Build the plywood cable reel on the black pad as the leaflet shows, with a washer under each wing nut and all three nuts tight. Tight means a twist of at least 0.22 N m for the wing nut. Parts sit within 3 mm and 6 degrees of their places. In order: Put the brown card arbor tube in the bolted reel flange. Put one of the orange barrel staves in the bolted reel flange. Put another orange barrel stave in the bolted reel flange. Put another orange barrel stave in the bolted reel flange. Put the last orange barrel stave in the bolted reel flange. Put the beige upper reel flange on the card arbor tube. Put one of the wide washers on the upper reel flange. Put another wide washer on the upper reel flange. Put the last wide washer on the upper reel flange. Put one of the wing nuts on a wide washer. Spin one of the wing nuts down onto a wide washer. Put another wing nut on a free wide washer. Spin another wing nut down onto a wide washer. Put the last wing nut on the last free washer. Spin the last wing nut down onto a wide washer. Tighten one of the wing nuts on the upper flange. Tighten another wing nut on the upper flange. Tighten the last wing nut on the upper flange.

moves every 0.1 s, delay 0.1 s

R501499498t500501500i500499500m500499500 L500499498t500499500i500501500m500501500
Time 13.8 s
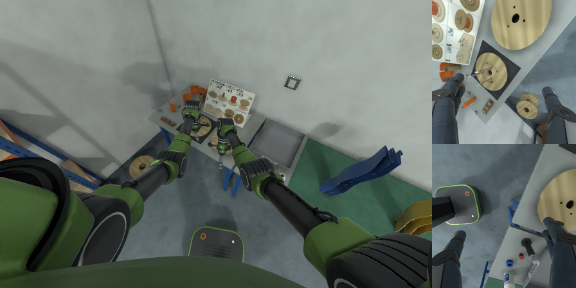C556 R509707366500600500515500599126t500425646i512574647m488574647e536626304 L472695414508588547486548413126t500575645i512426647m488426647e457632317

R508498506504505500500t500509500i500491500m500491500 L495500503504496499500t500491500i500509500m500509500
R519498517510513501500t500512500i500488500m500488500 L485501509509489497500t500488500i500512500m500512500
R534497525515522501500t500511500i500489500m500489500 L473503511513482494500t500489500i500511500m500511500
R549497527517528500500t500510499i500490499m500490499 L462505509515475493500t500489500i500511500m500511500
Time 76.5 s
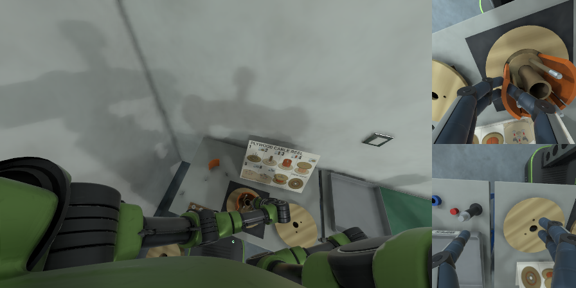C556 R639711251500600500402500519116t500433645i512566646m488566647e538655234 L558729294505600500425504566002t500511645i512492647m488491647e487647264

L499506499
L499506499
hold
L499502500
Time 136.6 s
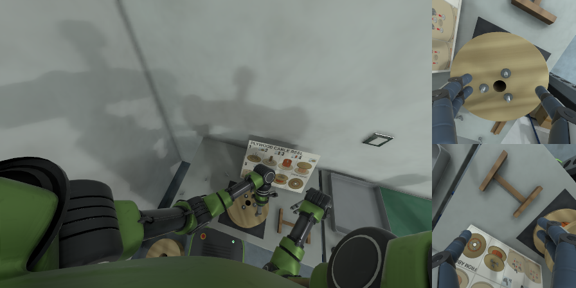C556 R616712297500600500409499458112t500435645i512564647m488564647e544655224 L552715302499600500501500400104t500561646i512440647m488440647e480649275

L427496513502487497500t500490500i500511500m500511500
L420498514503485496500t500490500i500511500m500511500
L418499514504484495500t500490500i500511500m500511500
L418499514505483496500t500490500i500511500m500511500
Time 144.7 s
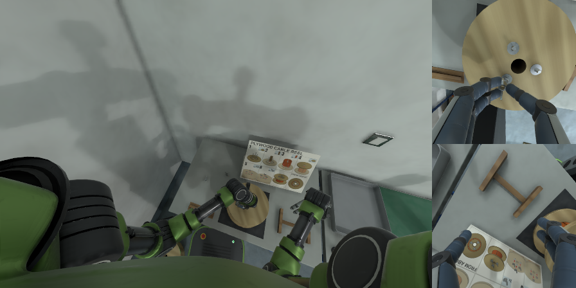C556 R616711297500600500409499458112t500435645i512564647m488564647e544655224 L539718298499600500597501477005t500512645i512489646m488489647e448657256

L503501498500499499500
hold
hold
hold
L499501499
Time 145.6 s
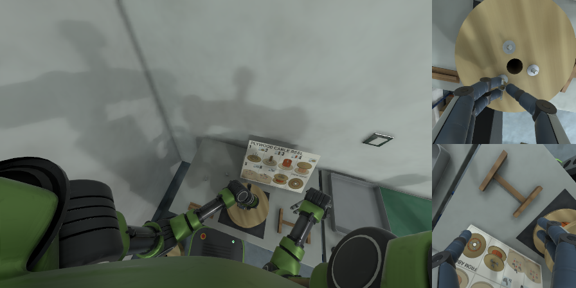C556 R616711297500600500409499458112t500435645i512564647m488564647e544655224 L540720297500600500598500478005t500512645i512489646m488489647e449657257

L499505499
L499505499
L499506499
L499507499
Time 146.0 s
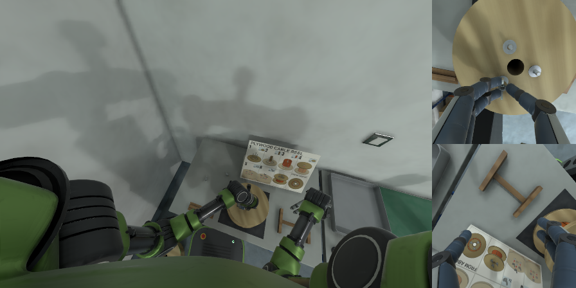C556 R616711297500600500409499458112t500435645i512564647m488564647e544655224 L540722297500600500598500478005t500512645i512489646m488490646e449657257

L499507499
L499506499
hold
hold
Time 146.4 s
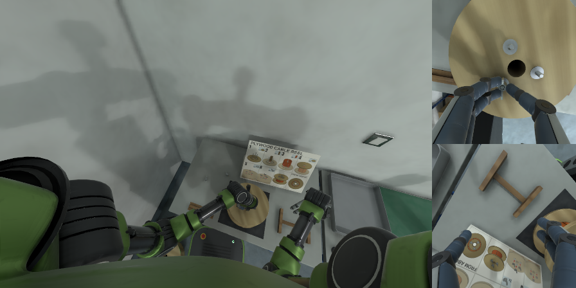C556 R616711297500600500409499458112t500435645i512564647m488564647e544655224 L540724297500600500598500478005t500512645i512489646m488490646e450657257

hold
L498498499501500504500t500495498i500505498m500505498
L496496499502500508500t500498499i500502499m500502499
L495495500502500511500t500501500i500499500m500499500
L494493500502500512500t500501500i500497500m500497500
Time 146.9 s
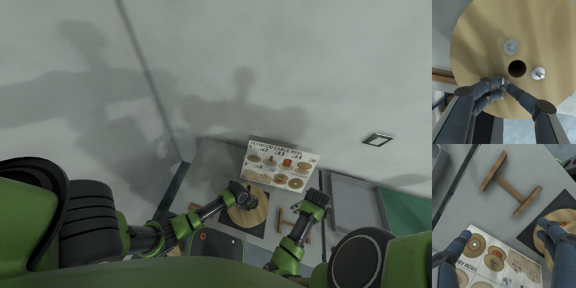C556 R616711297500600500409499458112t500435645i512564647m488564647e544655224 L540723297495600501597505478007t500514646i512489646m488490646e451657258

L493492501503500512500t500501499i500495500m500495500
L493492501503500512500t500501499i500494500m500494500
L492493501503500512500t500509498i500488500m500488500
L493493501503500512500t500519498i500481500m500481500
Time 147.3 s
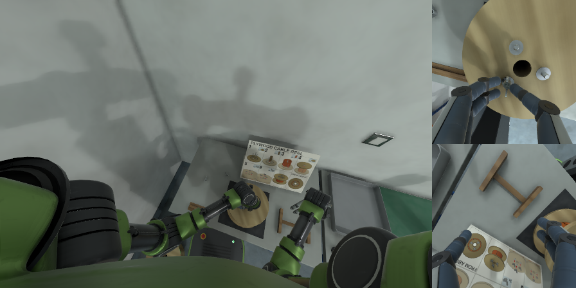C556 R616711297500600500409499458112t500435645i512564647m488564647e544655224 L538722298484599504596517478016t500519646i512485646m488486646e454657259

L493495498t500521498m500482500
L494496495t500514499i500489500
L492498491t500503500m500494500
L490499490500500501500t500497501
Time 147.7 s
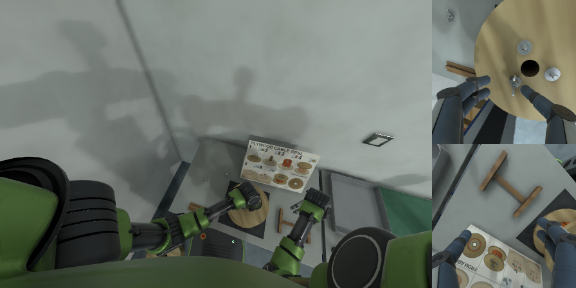C556 R616711297500600500409499458112t500435645i512564647m488564647e544655224 L536720298474596506594527479053t500538644i512468646m488468646e457656260

L487499490
L484500493
L483500497
L482500502
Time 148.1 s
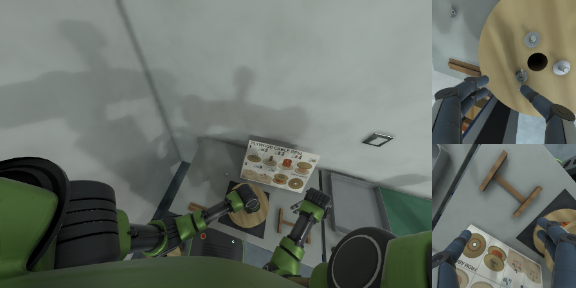C556 R616711297500600500409499458112t500435645i512564647m488564647e544655224 L533720295473596506594527479053t500537645i512467646m488466646e453657258

L483500507t500497500
L486500512
L490500515t500496500
L496500517t500495500
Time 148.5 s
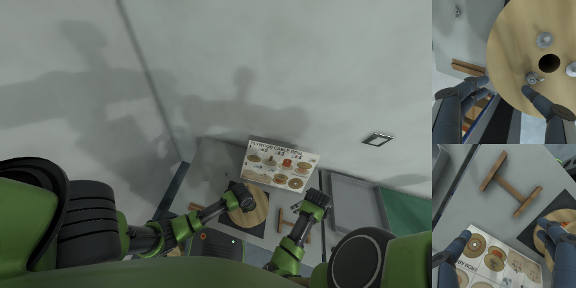C556 R616711297500600500409499458112t500435645i512564647m488564647e544655224 L528720297473596506594527479054t500538646i512467646m488466646e450657257

L502500518
L508500517
L513500513
L516500509
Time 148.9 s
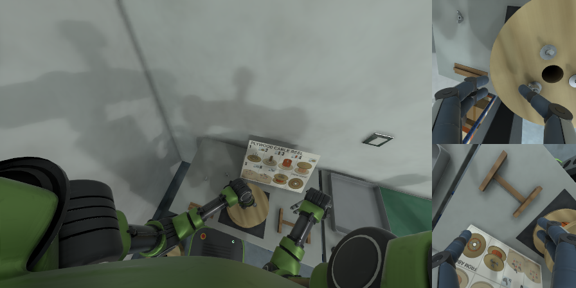C556 R616711298500600500409500458112t500435645i512564647m488564647e544655225 L528720302473596506594528478049t500532646i512467646m488466646e452657259

L518500503t500502500
L518500498t500504500
L516500491t500505500
L514500487t500506500
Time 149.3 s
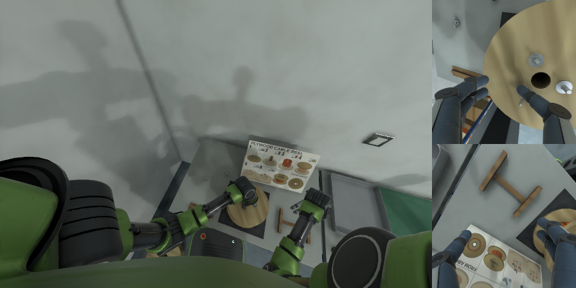C556 R616711297500600500409500458112t500435645i512564647m488564647e544655224 L533720304473596506594528478046t500530645i512467646m488466646e457656261

L509500483t500507500
L504500481t500507501
L497499481
L492499482t500504501
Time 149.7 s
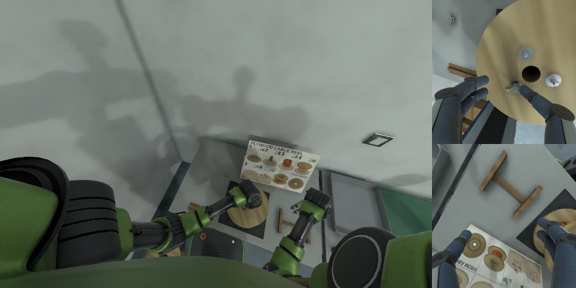C556 R616711297500600500409499458112t500435645i512564647m488564647e544655224 L536720300473596506594528479051t500535645i512467646m488466646e458656261

L487500486
L484500490
L482500495t500498500
L481500501
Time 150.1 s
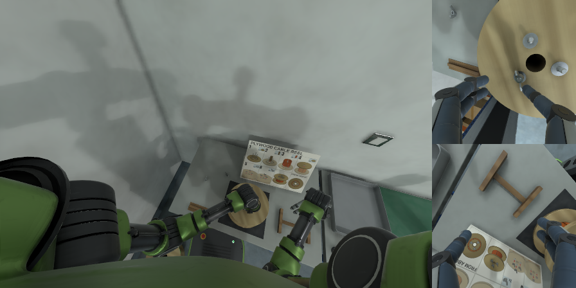C556 R616711297500600500409499458112t500435645i512564647m488564647e544655224 L533720295473596506594528479056t500540646i512467646m488466646e454657258

L482500506t500495499
L485500510
L490500514t500494499
L494500517t500493499
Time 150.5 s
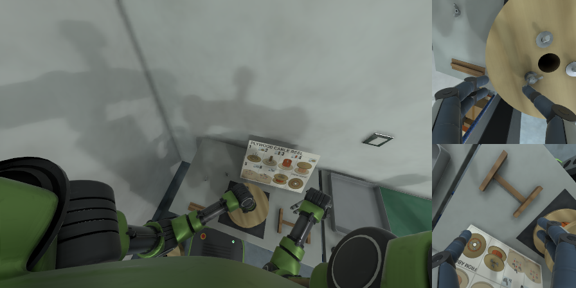C556 R616711297500600500409499458112t500435645i512564647m488564647e544655224 L528720297473596506594527479056t500539646i512467646m488466646e450657257

L500500518
L506499517t500495500
L512499515
L516499511
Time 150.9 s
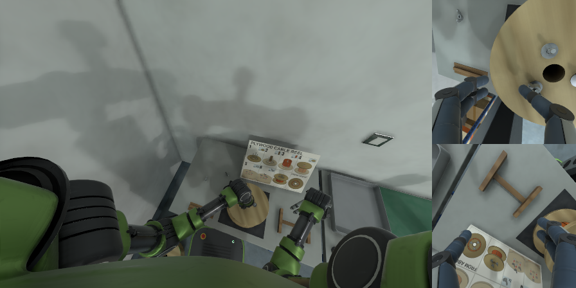C556 R616711298500600500409500458112t500435645i512564647m488564647e544655225 L527720302473596506594528478049t500532645i512467646m488466646e452657258

L518500505t500502501
L519500500
L517500493t500505501
L515500489t500507501
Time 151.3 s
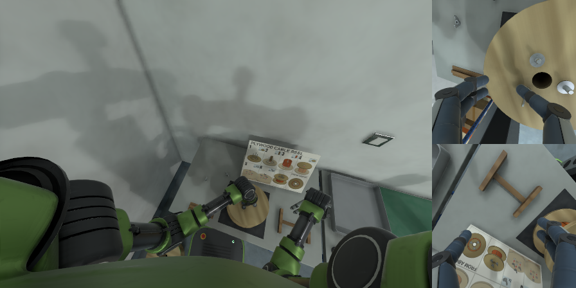C556 R616711297500600500409500458112t500435645i512564647m488564647e544655224 L532720304473596506594528478045t500529645i512467646m488466646e457656261

L511500485t500508501
L506500482t500509501
L500500481
L494499481t500505500
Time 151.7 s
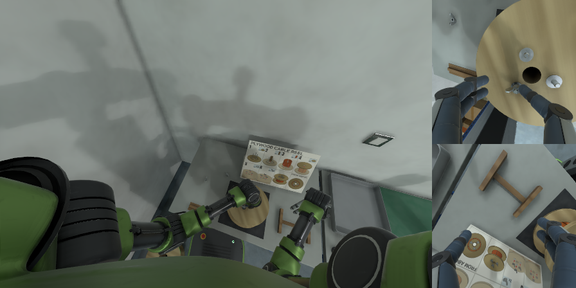C556 R616711297500600499409499458112t500435645i512564647m488564647e544655224 L536720300473596506594528479051t500534646i512467646m488466646e458656261

L489499484
L485499488
L482500494t500499500
L481500499t500497500
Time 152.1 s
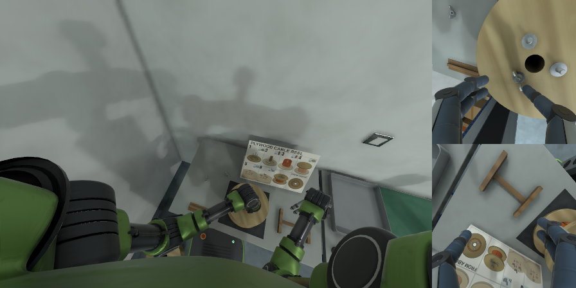C556 R616711297500600500409499458112t500435645i512564647m488564647e544655224 L533720295473596506594528479057t500540646i512467646m488466646e453657258

L482500505t500496500
L484500509t500495499
L488500513t500494499
L492500516t500493499
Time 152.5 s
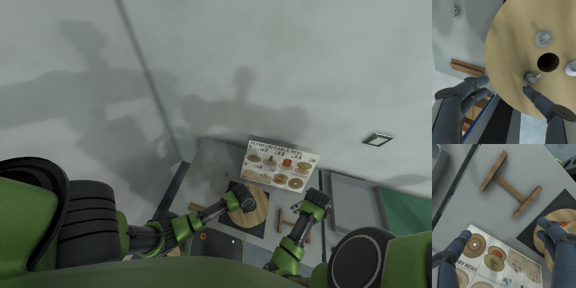C556 R616711297500600500409499458112t500435645i512564647m488564647e544655224 L528720297473596506594527479056t500540646i512467646m488466646e450657257

L498500518t500493499
L504500518t500494500
L510499515t500496500
L515499512
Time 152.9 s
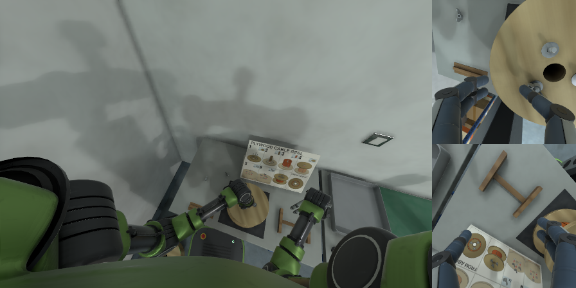C556 R616711298500600500409500458112t500435645i512564647m488564647e544655225 L527721301473596506594528478050t500533645i512467646m488466646e452657258

L518500507t500501501
L519500502t500503501
L518500495t500505501
L516500491t500506501
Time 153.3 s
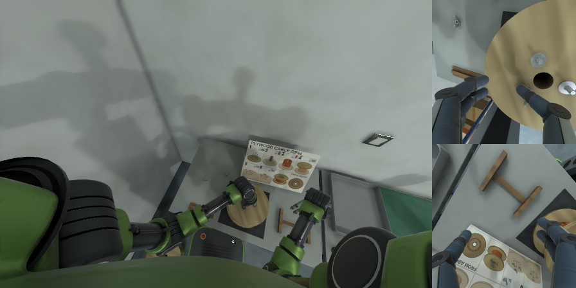C556 R616711297500600500409500458112t500435645i512564647m488564647e544655224 L532721304473596506594528478045t500529645i512467646m488466646e456656261

L512500488t500507501
L507500486t500508501
L503499487t500508501
L500499489
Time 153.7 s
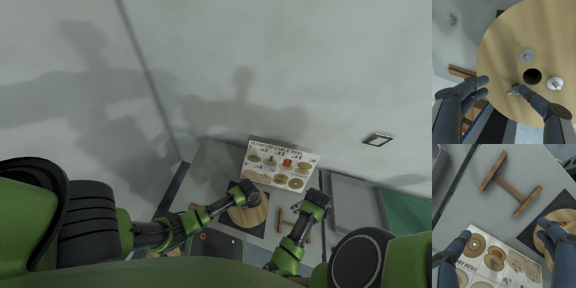C556 R616711297500600500409499458112t500435645i512564647m488564647e544655224 L536721301473596506594528479049t500533646i512467646m488466646e458656261

Lt500505500
Lt500503500
Lt500501499
hold
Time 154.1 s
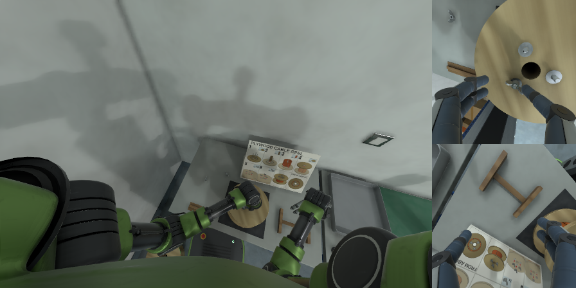C556 R616711297500600500409499458112t500435645i512564647m488564647e544655224 L536721299473596506594528479055t500539646i512467646m488466646e457656260

Lt500499499
Lt500498500
L499499498t500497500
L498499495
L496499493t500497500
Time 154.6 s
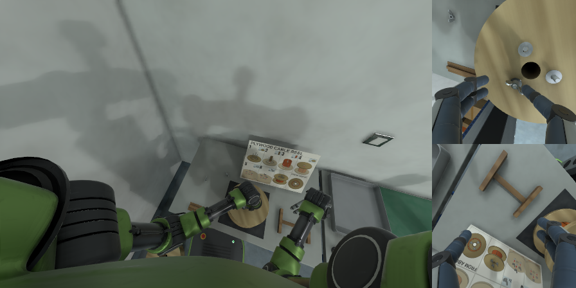C556 R616711297500600500409499458112t500435645i512564647m488564647e544655224 L536721299473596506594528479054t500538645i512467646m488466646e457656260

L494499490t500497500
L491499489t500497500
L487500490t500497500
L484500492t500497500
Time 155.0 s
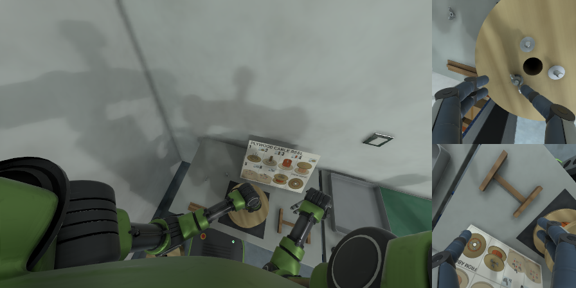C556 R616711297500600500409499458112t500435645i512564647m488564647e544655224 L534721296473596506594528479053t500536646i512467646m488466646e454657259

L482500497
L482500502t500496500
L483500507
L486500512
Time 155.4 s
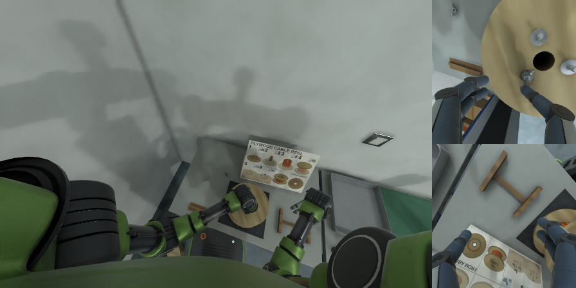C556 R616711298500600500409499458112t500435645i512564647m488564647e544655224 L529721296473596506594527479053t500536646i512467646m488466646e450657257

L491500515
L495500517
L501500517
L507499516
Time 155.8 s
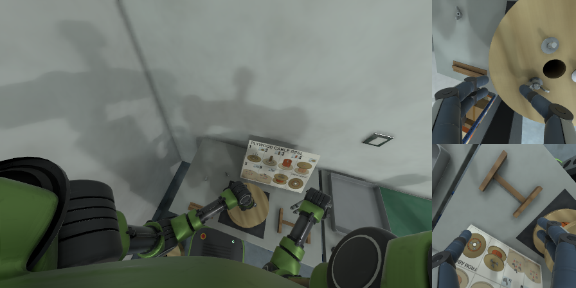C556 R616711298500600500409500458112t500435645i512564647m488564647e544655225 L527721300473596506594527479051t500534646i512467646m488466646e451657257

L512499513
L515499509
L517500504t500502500
L518500499t500504500
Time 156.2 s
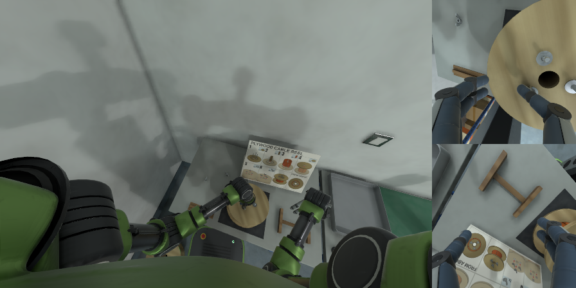C556 R616711297500600500409500458112t500435645i512564647m488564647e544655224 L530721304473596506594528478047t500531645i512467646m488466646e455657260

L517500493t500505500
L514500488t500507500
L509500484t500507500
L505500482t500507500
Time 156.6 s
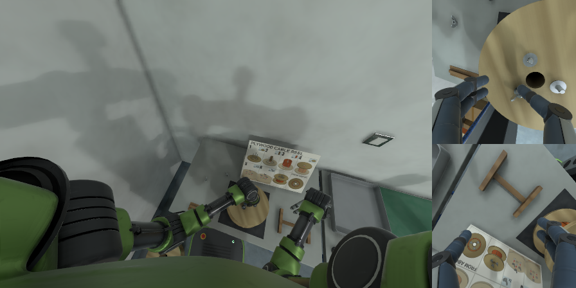C556 R616711297500600500409500458112t500435645i512564647m488564647e544655224 L535721303473596506594528479048t500531645i512467646m488466646e458656261

L499500482t500505501
L494500482t500504501
L490500485
L488500489
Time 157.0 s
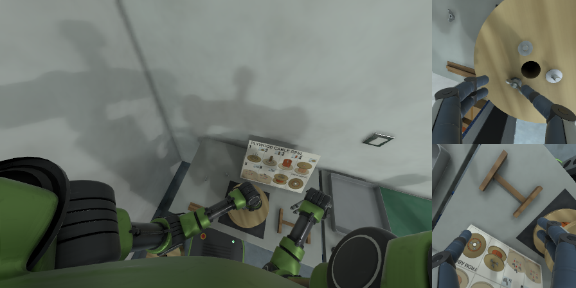C556 R616711297500600500409499458112t500435645i512564647m488564647e544655224 L535721297473596506594528479055t500538646i512467646m488466646e456657259

L489500493t500499500
L490500497t500497500
Lt500496500
L496499499t500495500
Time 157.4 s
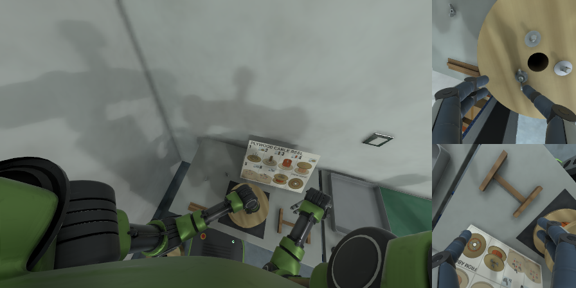C556 R616711297500600500409499458112t500435645i512564647m488564647e544655224 L533721295473596506594527479056t500540646i512467646m488466646e453657258

L499496499t500494500
L501493500
L504491501t500493499
L507491503
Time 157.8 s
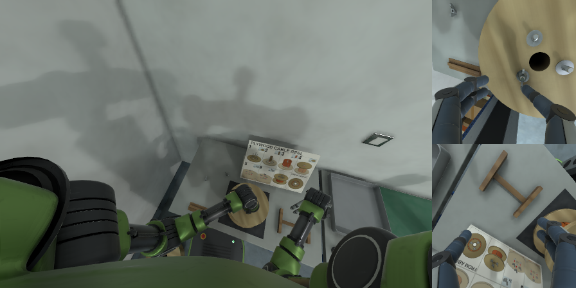C556 R616711297500600500409499458112t500435645i512564647m488564647e544655224 L532720295473596506594527479055t500538646i512467646m488466646e453657258

L509491504t500495499
L510492504t500499500
L507494503t500502500
hold
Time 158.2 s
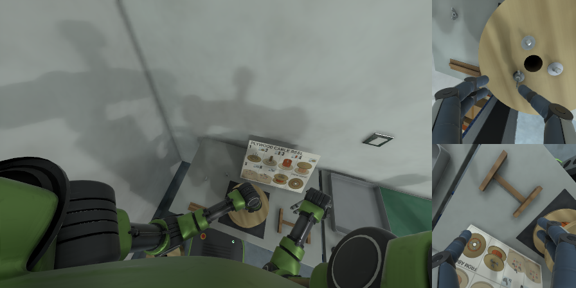C556 R616711297500600500409500458112t500435645i512564647m488564647e544655224 L535718296473596506594528479049t500532645i512467646m488466646e456657260

L501498500
hold
hold
hold
L494497504500500499500t500492500i500508500m500508500
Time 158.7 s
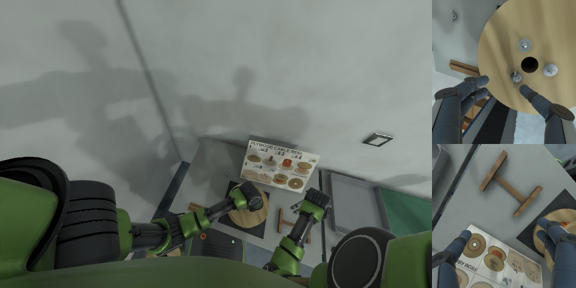C556 R616711297500600500409499458112t500435645i512564647m488564647e544655224 L536717297473596506594528479051t500534645i512467646m488466646e457656260

L487496511500501498500t500489500i500512500m500511500
L475499522499502497500t500488500i500512500m500511500
L463503533498503495500t500499500i500501500m500501500
L452507544497504493500t500496499i500503499m500503499
